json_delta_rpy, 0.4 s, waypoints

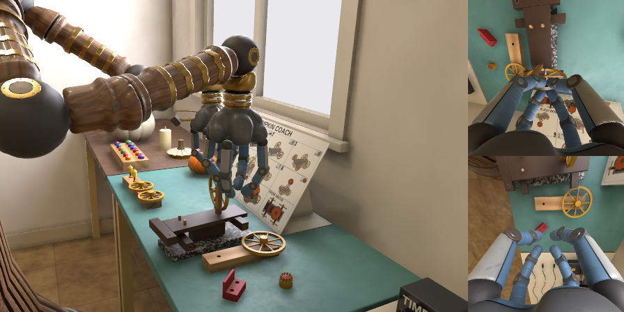R 534 -496 230, 0 1 -100, 74 -68 0, 29, tips 0 -24 179, 24 0 179, 0 24 178, -24 0 179. L 576 -278 195, 2 -17 -99, -77 63 -12, 10, tips 0 15 178, 14 2 178, -2 -14 178, -15 -2 178. Base. Camera 196 -1237 546, 39 87 -29, 91 -40 3

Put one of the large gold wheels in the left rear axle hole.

{"right": {"position": {"x": -0.6, "y": 2.1, "z": -0.5}, "grip": 0.16, "thumb": {"thumb_x": 0.0, "thumb_y": -2.6, "thumb_z": 0.0}, "index": {"index_x": 1.9, "index_y": 0.0, "index_z": 0.0}, "middle": {"middle_x": 0.0, "middle_y": 2.1, "middle_z": 0.0}, "ring": {"ring_x": -2.5, "ring_y": 0.0, "ring_z": 0.0}}, "left": {"position": {"x": 2.8, "y": 1.5, "z": 5.6}, "grip": 0.00, "thumb": {"thumb_x": 0.0, "thumb_y": -13.8, "thumb_z": -8.3}, "index": {"index_x": -19.4, "index_y": -3.7, "index_z": -12.3}, "middle": {"middle_x": 2.3, "middle_y": 20.1, "middle_z": -13.3}, "ring": {"ring_x": 20.3, "ring_y": 3.8, "ring_z": -12.2}}, "base": {"forward": -0.1, "left": 0.1, "turn_left": 0.0}}
